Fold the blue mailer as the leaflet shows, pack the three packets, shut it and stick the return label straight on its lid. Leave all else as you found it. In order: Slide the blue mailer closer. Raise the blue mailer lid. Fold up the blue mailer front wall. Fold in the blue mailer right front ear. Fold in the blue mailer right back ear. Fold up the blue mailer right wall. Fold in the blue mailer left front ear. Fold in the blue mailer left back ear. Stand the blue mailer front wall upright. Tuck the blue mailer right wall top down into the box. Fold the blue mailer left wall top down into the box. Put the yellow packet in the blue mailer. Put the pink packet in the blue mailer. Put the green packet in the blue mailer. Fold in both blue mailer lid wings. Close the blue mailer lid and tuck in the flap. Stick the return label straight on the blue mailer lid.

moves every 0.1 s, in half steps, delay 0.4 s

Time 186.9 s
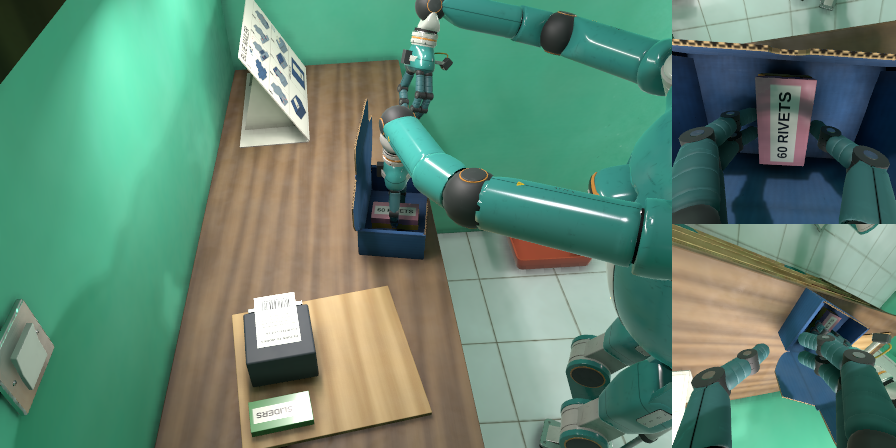C542 R533684546478588459540470414032t500475645i512524646m488523647e619649563 L522718495500600501484500401057t500537645i512463647m488463647e545649424

L500484500
L500456500
L503432492t500508500i500492500m500492500
L508418479t500516500i500483500m500483500
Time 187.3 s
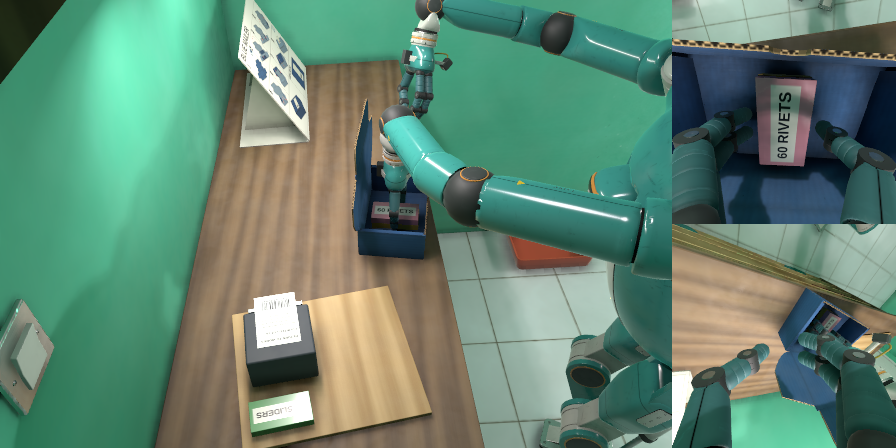C542 R533684546478588458540470414032t500475645i512524646m488523647e619649563 L523718495500600500484500401070t500544645i512457647m488457647e545649425

L510420455t500524500i500479500m500479500e471452441
L512436427t500517500i500482499m500482499e465458415
L508456402500502498500t500510500i500489499m500489499e464472395
L501472390500506498500t500504500e469482385
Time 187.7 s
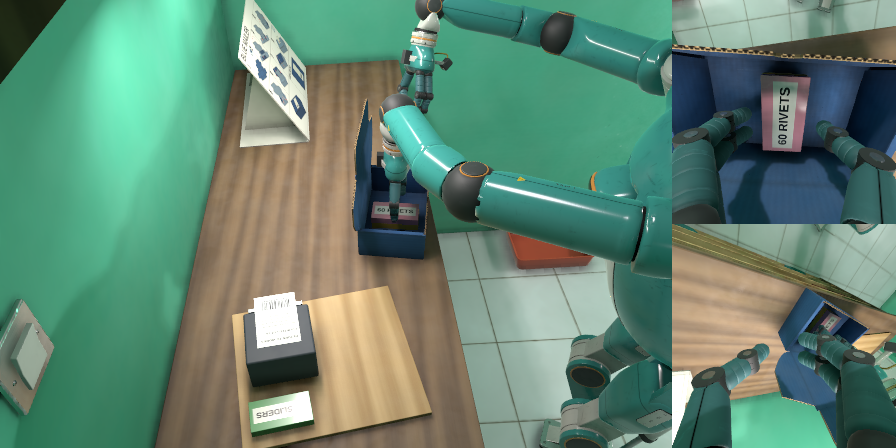C542 R533684546478588458540470414032t500475645i512524646m488523647e619649563 L523710495500600500484500401073t500546645i512455647m488455647e544645423

L490484379500516498500i500498500m500498500e477488380
L476490372498528500500e488492377
L462492367498536500500e500492378
L452498366498540500500e509496380
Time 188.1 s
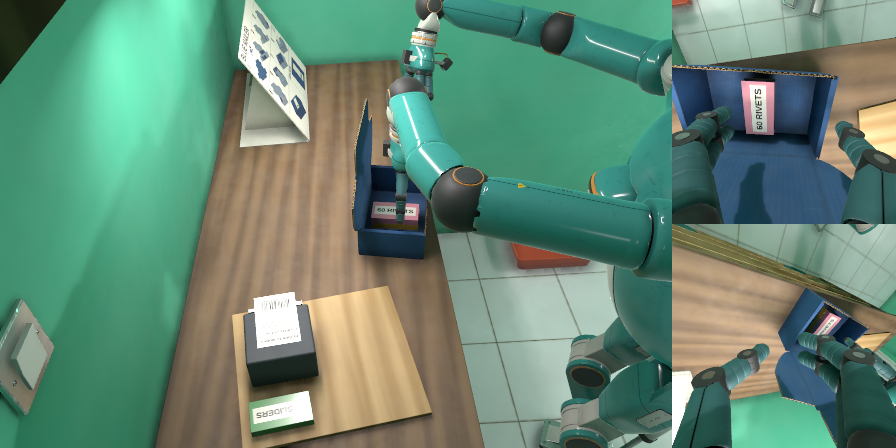C542 R533684546478588458540470414032t500475645i512524646m488523647e619649563 L525695480499600500484500401117t500568645i512434647m488434647e537636406

L442496367498540500500e519494389
L434498368498538500500e524494400
L426498372498538500500e527492414
L422500375498540500500
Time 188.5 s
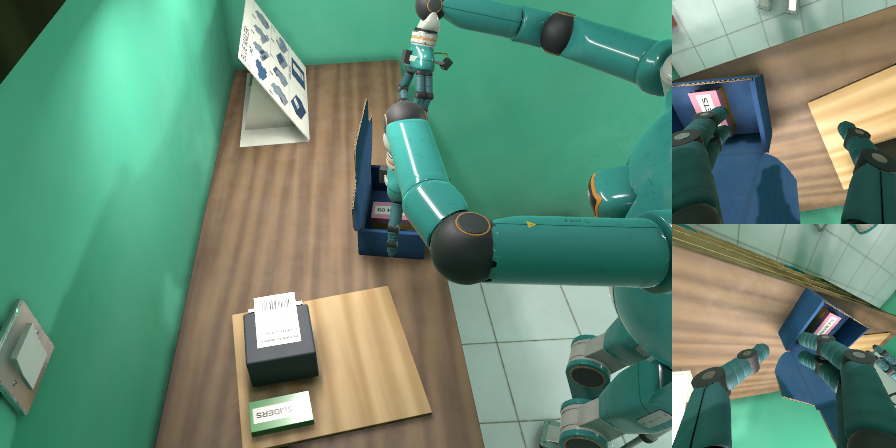C542 R533684546478588458540470414032t500475645i512524646m488523647e619649563 L520692453499600500466500406122t500570645i512431646m488431646e534634379

L417498383500540502500
L416500389500540502500
L416502395498540502500
L419504403498538502500
